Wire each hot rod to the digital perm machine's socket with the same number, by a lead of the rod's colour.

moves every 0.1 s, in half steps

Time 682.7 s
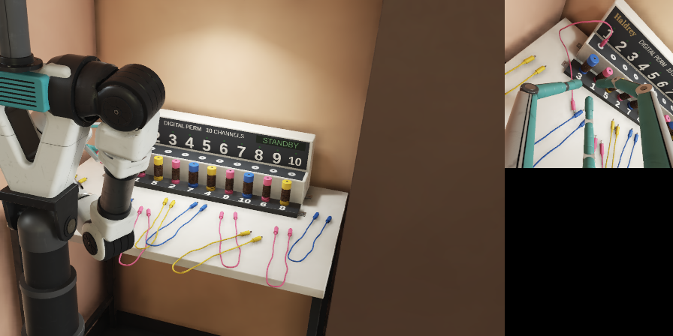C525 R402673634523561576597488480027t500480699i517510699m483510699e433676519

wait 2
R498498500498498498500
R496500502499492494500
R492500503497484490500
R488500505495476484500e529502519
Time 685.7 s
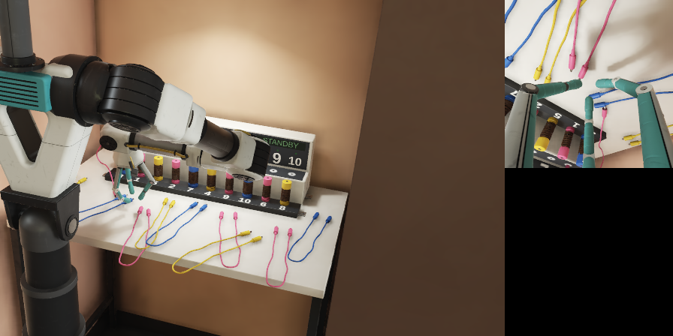C525 R430701613502596529401499510027t500480699i517510699m483510699e511636553

R521500484491484491500
hold
hold
hold
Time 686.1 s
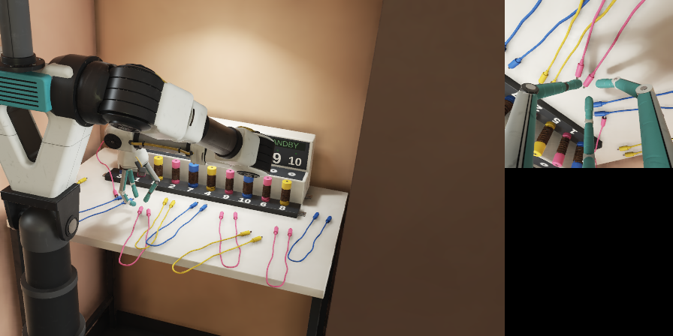C525 R433702611504597526400503503027t500480699i517510699m483510699e512634552

hold
R496506502492500501500
R496514504484500503500
R494526505472500504500
R493536507465500505500
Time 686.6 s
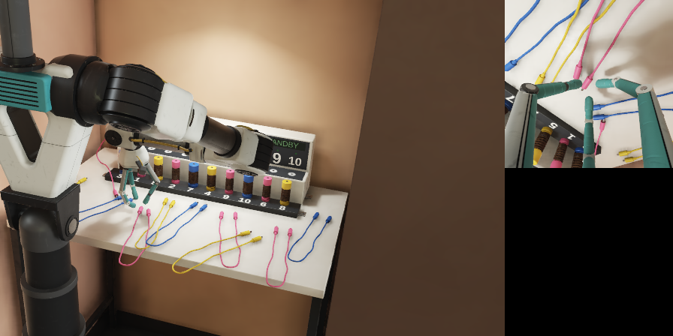C525 R433704611503598518400502503027t500480699i517510699m483510699e511633554

R494540505471500506500
R494538501
R496530498494502501500
R498520498
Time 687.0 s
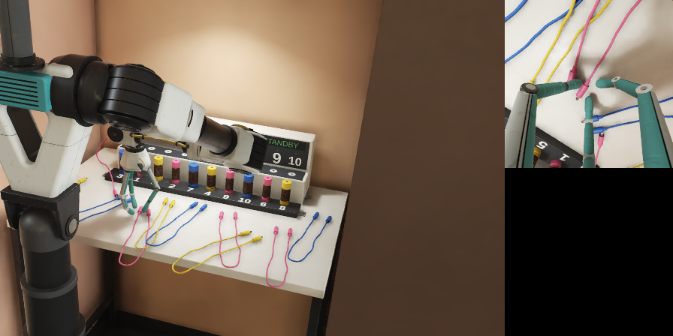C525 R432711611500600505400500503027t500480699i517510699m483510699e508634556

R500510498
R502502498
R504500498
Ri500500501
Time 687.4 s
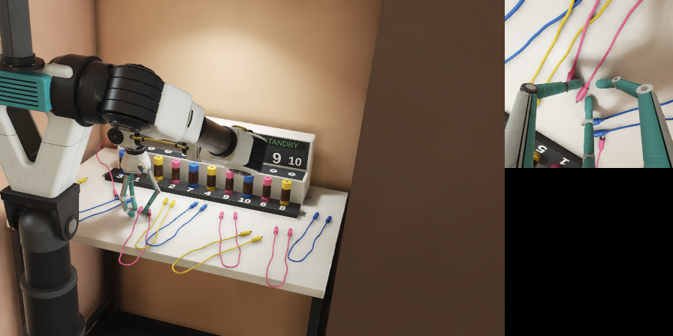C525 R433712610501600505400500503027t500480699i517511699m483510699e508635556

hold
Ri501499501
hold
Ri501498501
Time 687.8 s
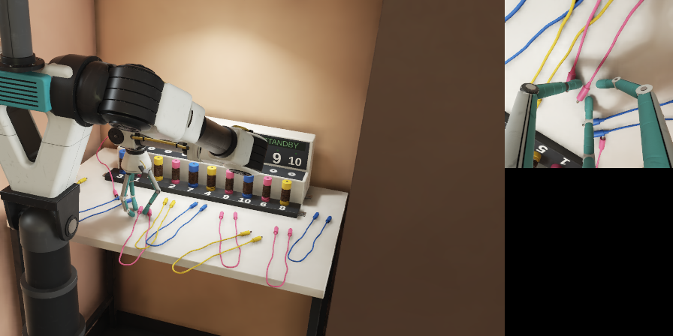C525 R433712610500600505400500503027t500480699i517511699m483510699e508635556

R498502498508500497500e508498495
R499502494522498496500
R499508492533498493500
R499516490535500493500
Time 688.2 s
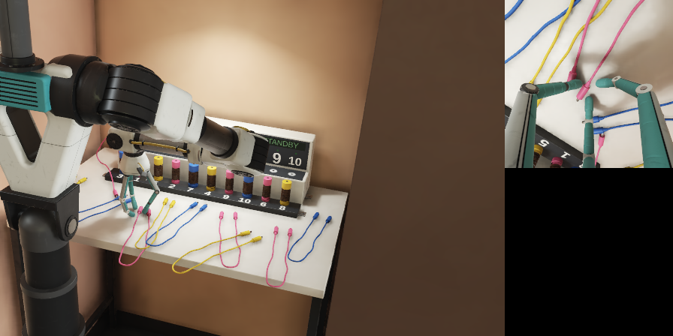C525 R433712611502599514400501503027t500480699i518510699m483510699e510635554

R499526492527500494500
R500530496
R502530500t500504500i501501503m504497500
Ri502501504
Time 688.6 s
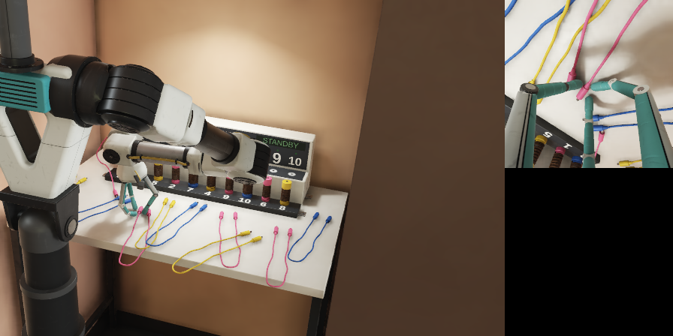C525 R433712610504597526400503503021t500481699i510506696m483510699e511638551

Rt500502501i503501504m504497500
Rt500502501i503500503m504498500
Ri502500503m504498500
Rt500497501i506502503m505497500
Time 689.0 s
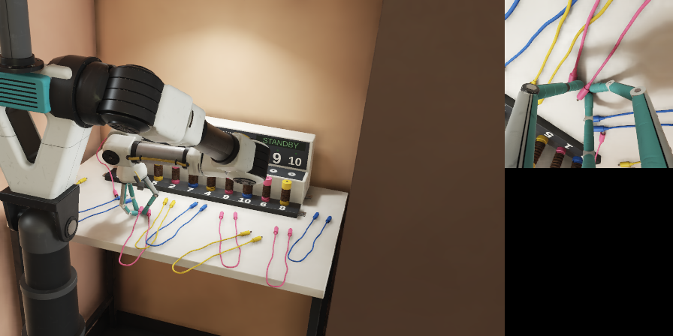C525 R433713610505596526400505503012t500483698i506505696m489507700e510638551

Rt500503500i500498501m507496497
Rt500514495i487491494m520488490
Rt500525490i474485486m532482482
Rt500527490i472483484m531481482
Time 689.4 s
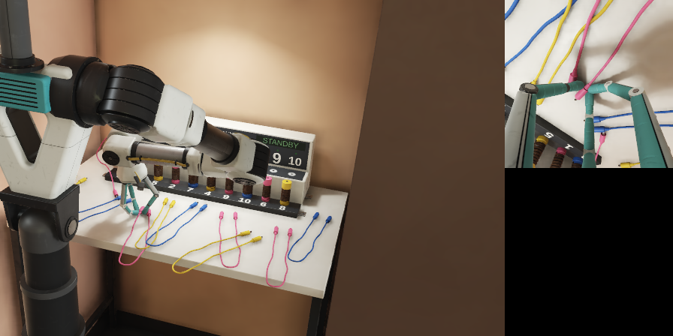C525 R433713611505596526400505503005t500485696i503503695m495504697e510638551

hold
Ri474484485
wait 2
R496518498
R496510498
R496494498
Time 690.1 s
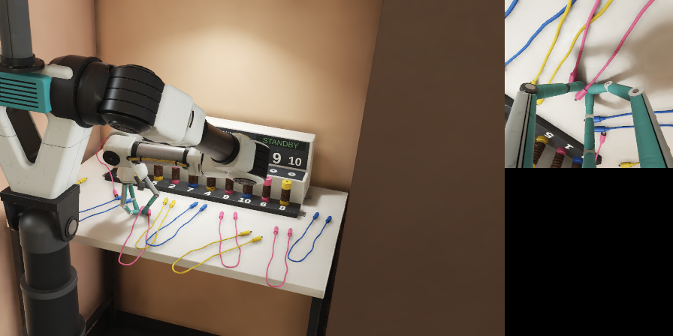C525 R433713611505596526400504503004t500485696i503503695m495504696e510638551

R496474498
R496460498
R496456498t500521493i477485488m526483486
R498468496t500516495i484489492m519486490
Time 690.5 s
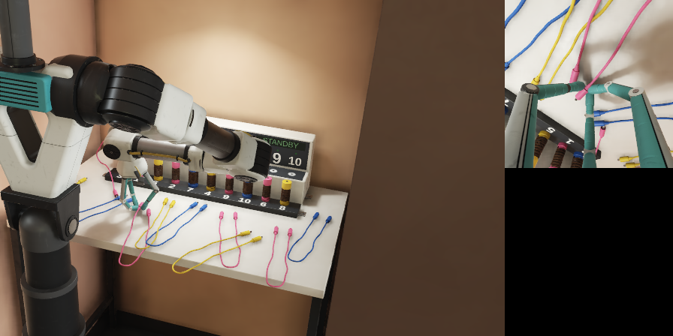C525 R433709611504597525400504503004t500486697i503503695m495505697e511636552

R498480498
Rm519487490
hold
hold
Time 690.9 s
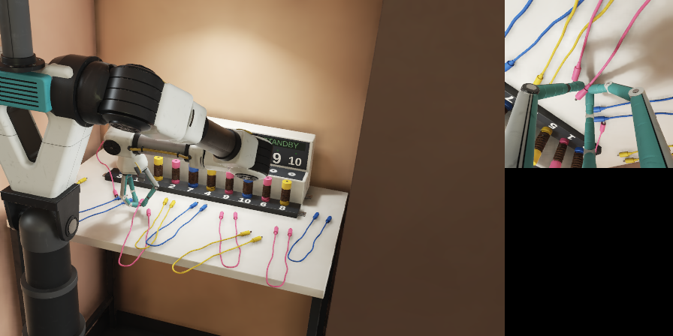C525 R433706611504597526400504503005t500485697i503503695m495505697e512635552

R496484498506516503500
R496464496513534507500
R495432494525564514500
R497406494536588523500
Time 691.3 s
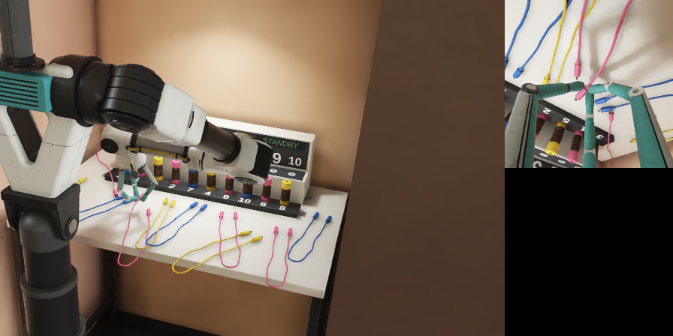C525 R433699611506594533403497526005t500485697i503503695m495505697e511637550

R494394499543604532500t500518494i482488491m521486489e480544476
R493396509549610538500t500521492i478486488m525484486
R494408526552610547500t500524490i475484486m528482484
R492424542554608553500t500526490i473483485m529481483
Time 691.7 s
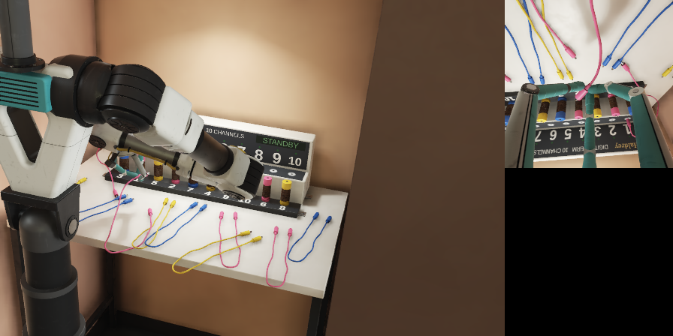C525 R433682614512584552440464572004t500486697i503503695m495505697e506646547

R493442562555604559500t500525490
R491458580557598563500e438560477
R490474595560592567500i474483485e438556475
R489486607562588572500e434554472
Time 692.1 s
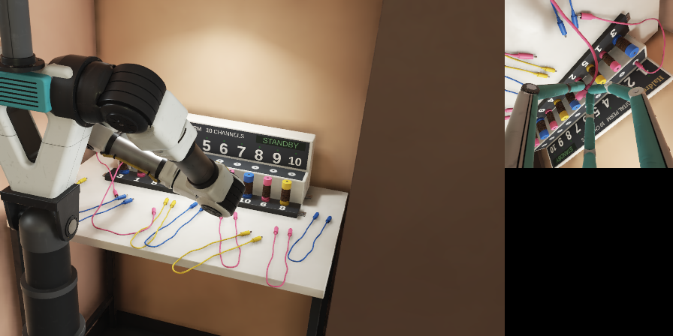C525 R432674629518570569504429570004t500486697i503503695m495505697e495657543

R488492613566582578500e430554468
R488494617567576582500e426550470
R490494618569570586500e426546472
R490496620569564590500e422540477
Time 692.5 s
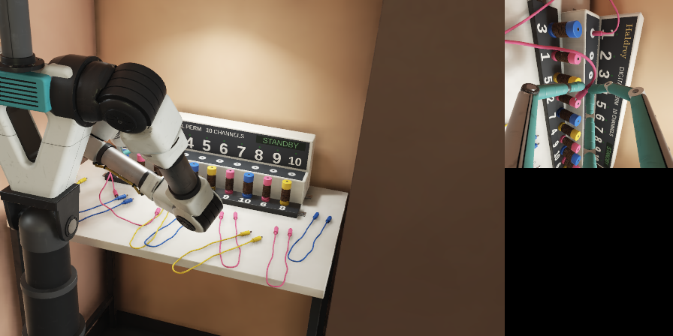C525 R431672650524551583564428526004t500486697i503503695m495505697e482665539

R490496620570556594500e421532483
R490500618570548594500e422524493
R493510610565538586500e434514500
R497520600554528571500e447506511
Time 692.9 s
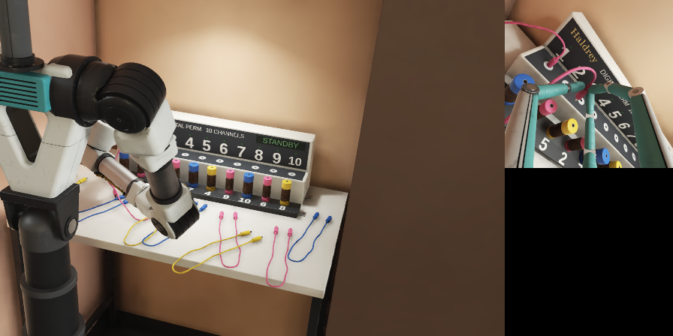C525 R431671670528530591593469482004t500486697i503503695m495505697e468670538

R501532584536516547500m530481483e456498516
R506538571e459498515
R506536551t500522492i477485487m526483485e469498511
R505528533t500516495i483489492m519486490
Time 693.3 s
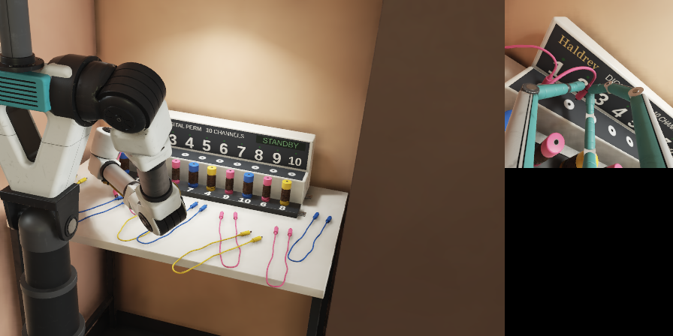C525 R432677682528524593596486474004t500486697i503503695m495505697e460670540

R503516516
Rt500517495
Rm520486490
hold
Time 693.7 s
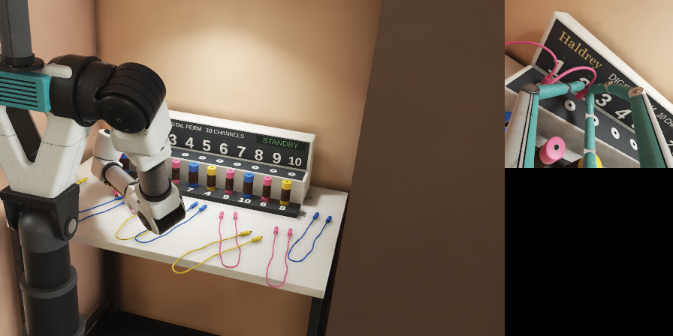C525 R432678684528524593596486475005t500485697i503503696m495505697e460670541

Rt500518494
Ri482488491m521486489
R498502498
R498508498
R498516498500500502500
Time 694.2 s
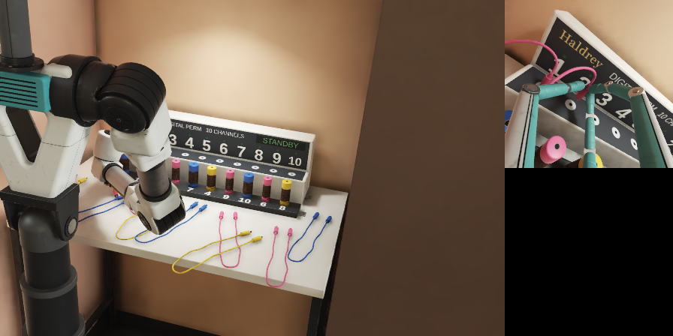C525 R432679684528524593596486475005t500485697i503503696m495505697e460670541

R496524498e491504493
R496526498e485506491
R496528498e479508488
R498522500e483506490
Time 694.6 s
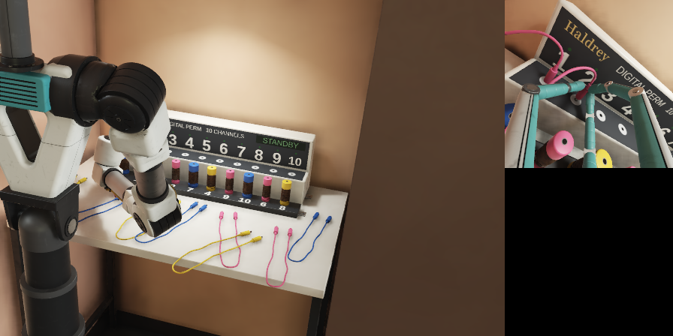C525 R432684684528524593596487475005t500485697i503503696m496505697e458671539

R498518500e490504495
R498512498498500500500t500519493i480487490m522485488
R498510498t500522492i476485488m525483486
Rt500525490i472483485m528481483
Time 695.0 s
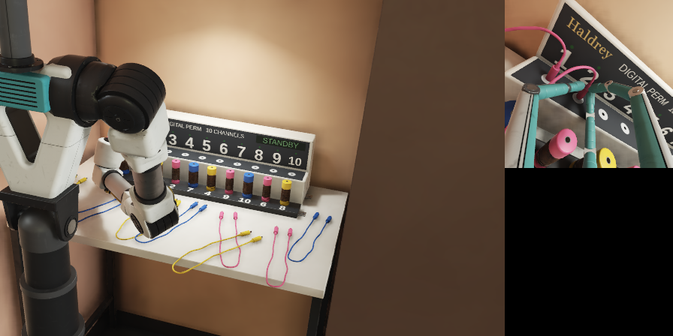C525 R432685684527524593596487475004t500486697i504503696m497505697e456671538

Rt500527489i471482483m529480482
Rm529480482
hold
Rt500531487i465479479m534477478
R504510498t500535484i461477475m539474473
R508514497t500536483i460476473m540474472
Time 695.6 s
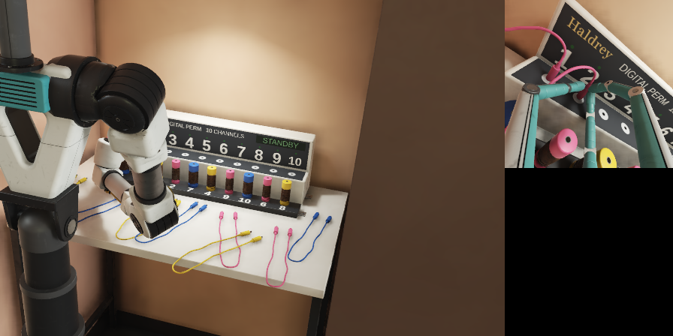C525 R432685684527524593596487475004t500486697i504503696m498505697e456671539

R508518497
R506522497
R504522496
R504522496
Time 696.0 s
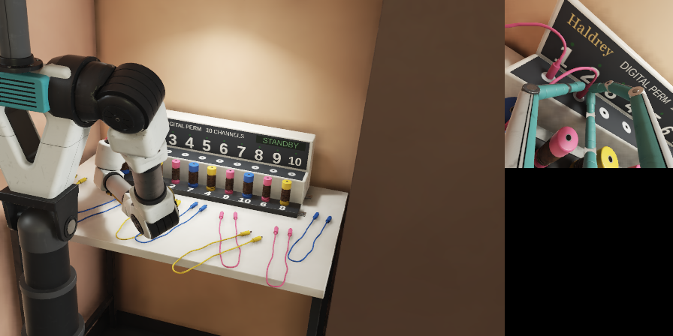C525 R432686684527524593596488475004t500486697i504503696m498505697e457671538

R504522496
hold
hold
R506510499t500534485i461477475m537474474
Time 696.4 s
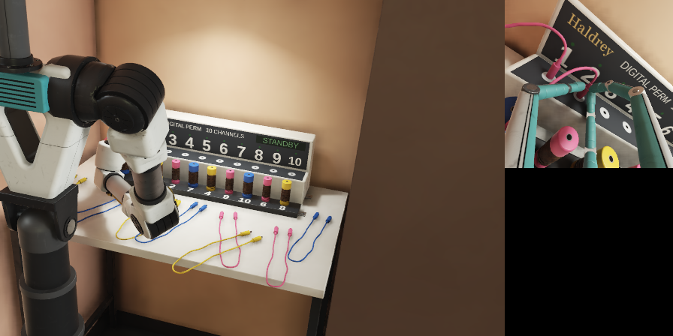C525 R432686684527523593596488475004t500487697i505503696m498505697e457671538

R506500497t500532486i463478476m535475475
R506498499t500523491i472484485m524482484
R504498498t500507499i494496497m503494497
Rt500496503i510505503m488504502
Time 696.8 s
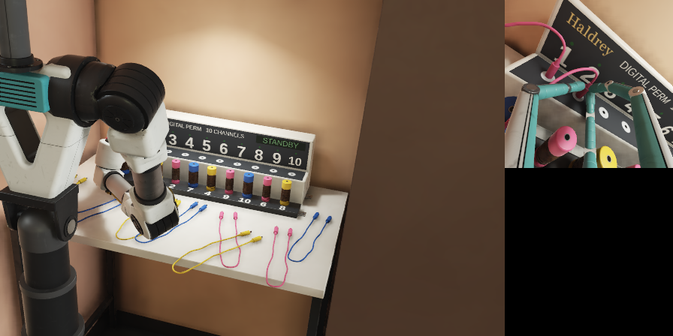C525 R433686683527525593596487475006t500485697i505504697m496505697e457672538

Rt500495503i512506503m487504502
Rt500495502i512506503m488505503
Ri505503501m487505503
Rt500499500m486505503
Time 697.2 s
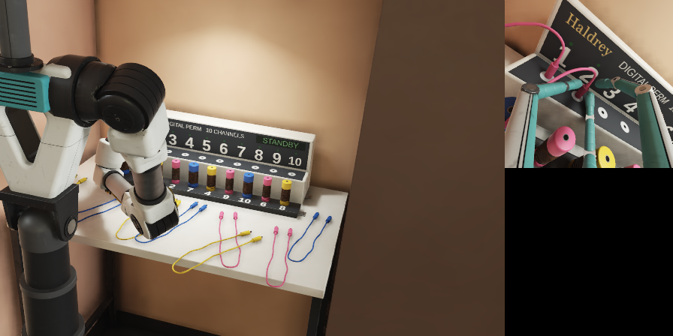C525 R433686683527525593596487475020t500480700i517510700m492507698e456672538

R500502496t500501500m485505503
R499500490m484505503
R498496482t500500499i501500500m482506503
R491488463m482505502
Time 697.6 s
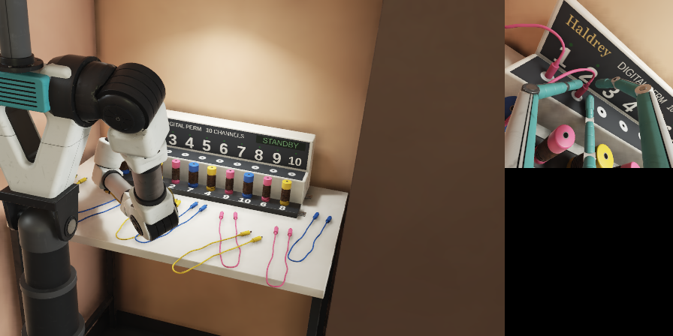C525 R432685682528525593596487475027t500481699i517510700m483511700e456672537

R487480445t500499500m485504502e509514463
R477470420e509522445
R471464399m500500499e508524432
R467472395495498492500m506498499e504524432
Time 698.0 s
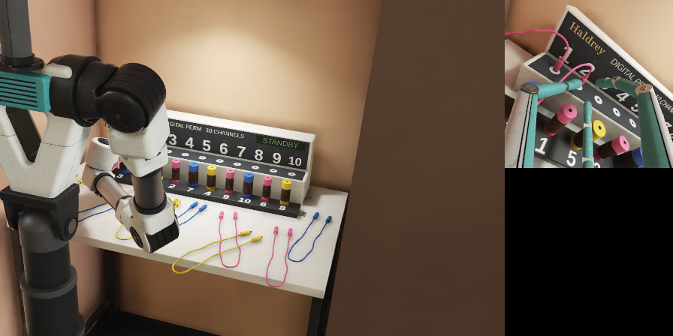C525 R429681669527525593596487475034t500480700i517510700m473513700e458675529

R472482405484494479500m510497499e503516446
R478494426462486453500e506506478
R481502440442476431500m505499499e507496511
R484508448429464416500e513488535
